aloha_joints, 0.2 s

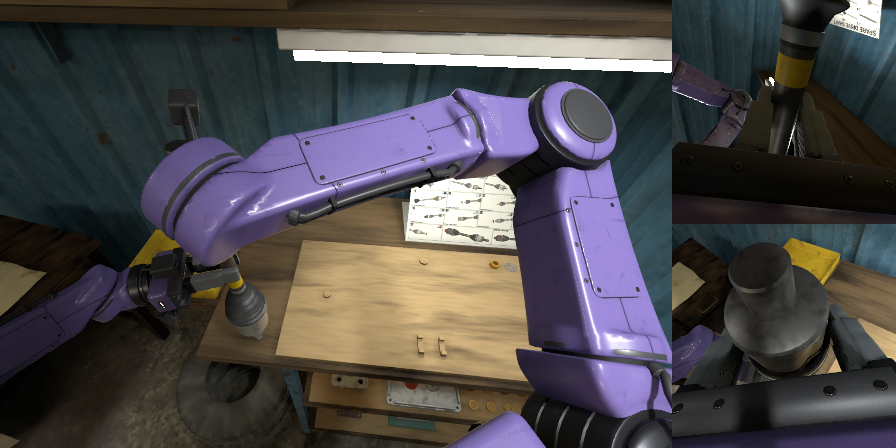R joints 121 27 91 119 -84 -100 -65, 486 14 454, 82 15 -54, 19 -98 1, 81. L joints 82 47 80 94 23 -61 -94, 489 9 290, -16 -99 1, 99 -16 1, 25. Torso joints 835. Base. Head -23 45. Camera 122 -33 714, 65 -28 -71, -40 -92 0
[1.440, 0.812, 1.395, 1.636, 0.403, -1.069, -1.640, 0.26, 2.114, 0.476, 1.589, 2.073, -1.472, -1.740, -1.132, 0.86, 0.835, 0.000, 0.000, 0.000, -0.409, 0.785]

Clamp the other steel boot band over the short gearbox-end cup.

[1.442, 0.816, 1.397, 1.642, 0.407, -1.067, -1.635, 0.15, 2.119, 0.474, 1.591, 2.065, -1.452, -1.738, -1.138, 0.75, 0.835, 0.000, 0.000, 0.000, -0.407, 0.785]
